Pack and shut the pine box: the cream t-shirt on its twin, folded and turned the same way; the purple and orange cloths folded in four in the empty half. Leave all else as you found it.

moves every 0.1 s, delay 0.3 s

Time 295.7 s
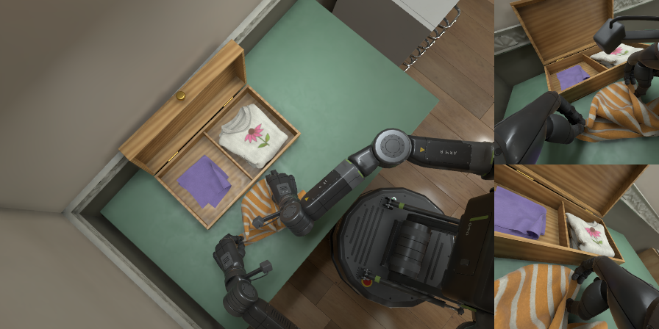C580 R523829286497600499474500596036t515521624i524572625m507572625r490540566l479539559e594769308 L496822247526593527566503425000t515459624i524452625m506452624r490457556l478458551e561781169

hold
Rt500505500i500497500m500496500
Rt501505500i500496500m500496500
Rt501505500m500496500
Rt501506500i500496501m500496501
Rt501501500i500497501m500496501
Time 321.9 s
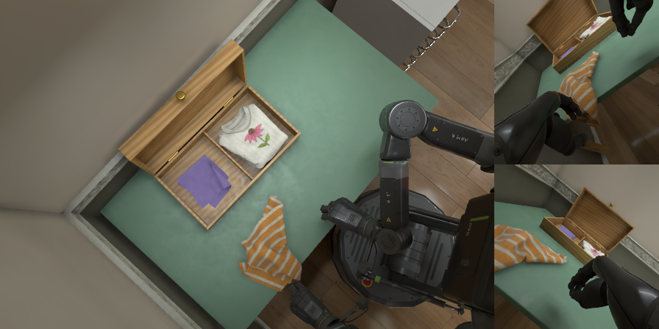C580 R560813265475596510419474552000t515542624i524550625m506550625r490541560l479540554e597754324 L544824209493600506576509435032t515477624i524430625m506430625r490460566l478460557e596763119

Ll501501501
hold
hold
hold
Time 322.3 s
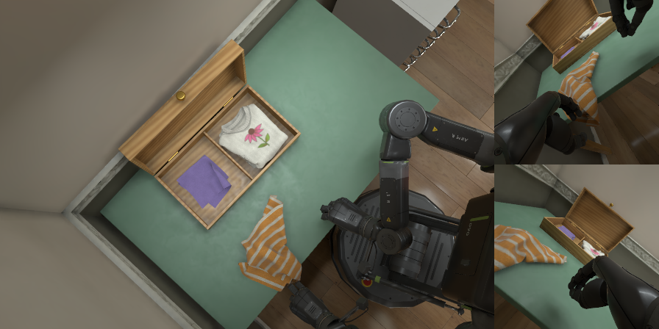C580 R560813265475596510419474552000t515542624i524550625m506550625r490541560l479540554e597754324 L544824209493600506576509435030t515476624i524431625m506431625r490460566l478460559e596763119

R496498499499499499500t500501499i500500501m500501500l500500501 L501492498t500506500i500495500m500495500
R491496498498499499500t500490501i502512502m500512502r500500502l500500502 L502485496t500511500i500489500m500489500
R487494498497499498500t500476501i503524501m501525501r500499505l500499504 L502479495500500501500t500512500i500488500m500488500
R486494497497499498500t500472501i500526500m500527500 L500477495501500501500
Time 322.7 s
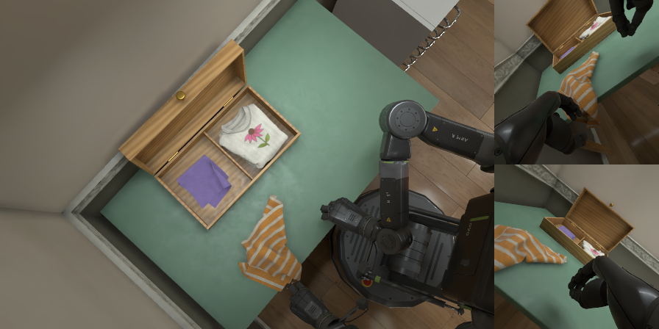C580 R560813265475596509419474552000t515541624i524551625m506550625r490541560l479540555e598754324 L544824209493600506576509435031t515476624i524430625m506430625r490460566l479461559e596762119

R482495495497498498500i499515499m500519499r500499503l501499503 L493479493502500500500i500497500
R479496493497498498500t500490499i498510498m499510499 L486483493503501499500
R476496492497498498500i499506499e497496491 L479487492504501499500
R474496491497499497500 L475488493505501499500
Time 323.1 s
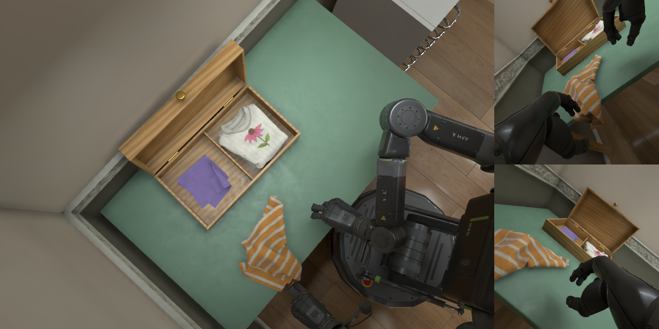C580 R555811264478597506417478552043t515517625i525575627m507576626r490540565l478539558e598754324 L544816206492599507576510435055t515488624i524418625m506418625r490460566l479461559e600759117

R473495490498499498500 L474488493505500498500
R473495490497499498500 L473488493505501498500
R473495490497498498500 L473488492505501498500
R473496490497498498500e496507487 L474488492505501499500
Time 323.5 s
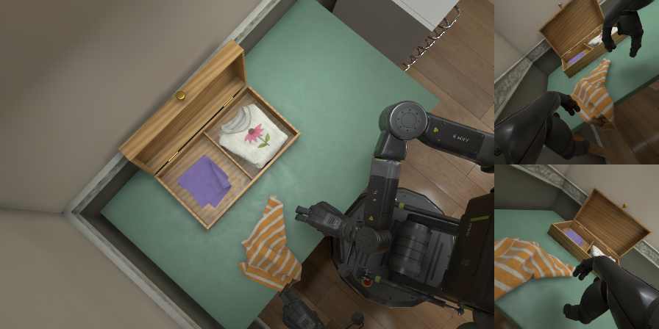C580 R545810260482598502415484551056t515511624i524582625m506583625r490540566l479539560e596753321 L535811203494599513575513435056t515489624i524418625m506417625r490460566l479461559e599758117

R474496490497498498500e495512484 L475489493504500499500
R475496491497499498500e495511483 L476489493504500498500
R477495492498499498500 L477490494504500498500
R479496492498499498500 L479490494504501499500
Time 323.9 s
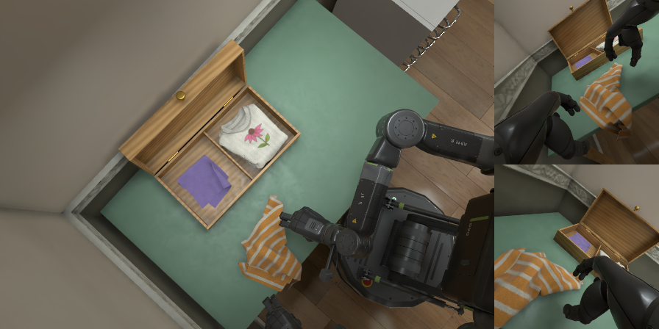C580 R533809255486599498414489549056t515511624i524582625m506583625r490540566l479539560e595756315 L524807200497598520575515435056t515489624i524418625m506417625r490460566l479461559e597760119

R481496493498499499500 L482492495503501499500
R484497494498499499500 L485492495503500499500
R491497496 L491494498
hold
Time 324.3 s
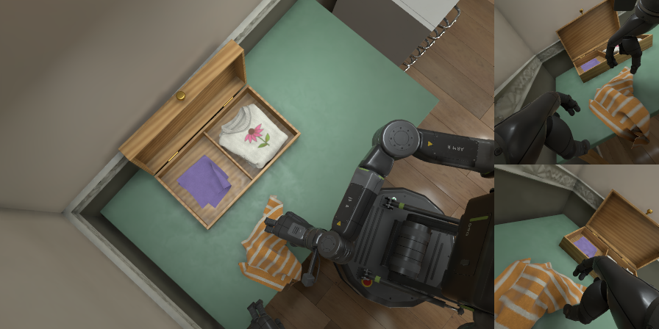C580 R524808251490599495413493548056t515511624i524582625m506583625r490540566l479539560e593757309 L515803197500597525574517435056t515489624i524418625m506417625r490460566l479461559e593762121

hold
hold
L501499500
R498501500499500500500t500503500i500499500
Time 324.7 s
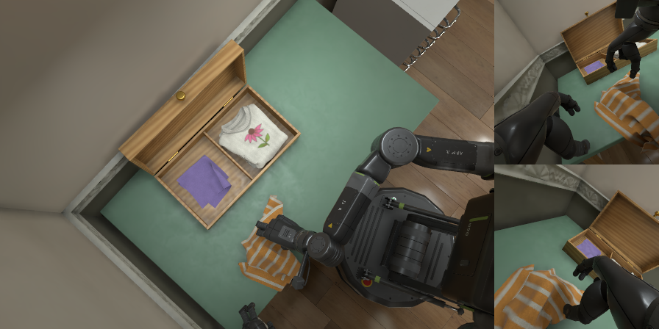C580 R520807249491599493412495548056t515511624i524582625m506583625r490540566l479539560e593757306 L511802196501596527575518436056t515489624i524418625m506417625r490460566l479461559e591763122

R493504499497500500500t500508500i500497500m500497500l500500499
R489507497496499501500t500502500i500498500m500498500l499500500
R486509496495499501500t500504500i500498500m500498500l499500500
R483510495494499501500t500498500m500499500l500500501
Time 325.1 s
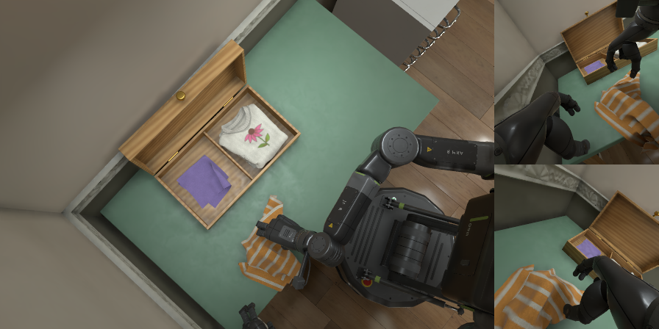C580 R520807249491599493412495548054t515513624i524582625m506583625r490540566l479539560e593758306 L511802196500596527575518436056t515489624i524418625m506417625r490460566l479461559e591763122

R481511495494499501500l501500500
R481512495494498501500
R481512495493498501500
R483513495493499501500
